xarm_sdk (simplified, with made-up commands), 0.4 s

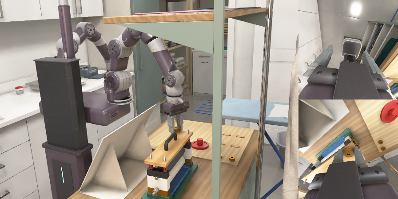R -1 -516 192, 1 -1 -100, 91 -42 1, 37. L 443 134 178, 0 0 -100, 0 -100 0, 94. Base. Camera -1117 -1024 693, 83 47 -28, 48 -88 -5
right.set_servo_cartesian([-1.2, -516.1, 192.3, 179.4, 0.1, 65.3])
right.set_gripper_position(336)
left.set_servo_cartesian([443.4, 134.1, 177.9, -179.9, 0.1, 0.0])
left.set_gripper_position(850)
base.move(0.0, 0.0, 0.0)

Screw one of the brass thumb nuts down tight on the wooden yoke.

right.set_servo_cartesian([-1.4, -516.7, 192.4, 179.4, 0.0, 65.5])
right.set_gripper_position(1)
left.set_servo_cartesian([443.4, 134.2, 177.9, -180.0, 0.1, 0.0])
base.move(0.0, 0.1, 0.0)
